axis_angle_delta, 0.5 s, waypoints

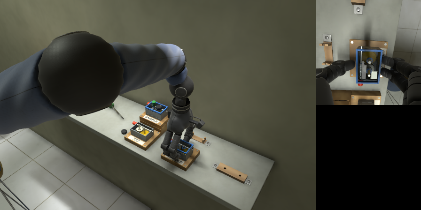R 585 -658 46, -3 -1 -100, -100 0 3, 60, tips 0 -43 168, 15 40 168, -15 40 169. Base. Camera 0 -1021 758, 63 49 -60, 59 -81 -4

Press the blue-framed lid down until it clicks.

position: 0.0 0.0 1.6; rotation: 0.11 -0.99 -0.01 0.4; gripper: 5.9; thumb: 0.0 0.0 0.0; index: 0.0 0.0 0.0; middle: 0.0 0.0 0.0
base: 0.0 0.0 0.0
